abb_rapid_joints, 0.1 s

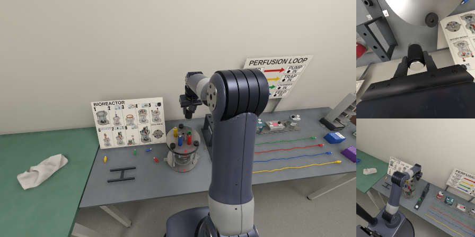R joints -1 35 73 1 59 -4, 606 16 253, 23 2 -97, -9 100 0, 41. Torso joints 533. Base. Head -7 44. Camera 23 144 763, 72 -8 -69, -11 -99 0
MoveAbsJ [-1.3,34.9,73.1,1.0,58.7,-4.4], vmax, fine, tool0;
g_MoveTo 41.2;
Set_torso [532.8];
Set_base [0.0,0.0,0.0];
Set_head [-6.6,43.6];

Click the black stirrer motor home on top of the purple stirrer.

MoveAbsJ [-3.2,27.3,79.4,0.7,60.1,-3.3], vmax, fine, tool0;
g_MoveTo 31.2;
Set_base [-0.1,-0.1,0.0];
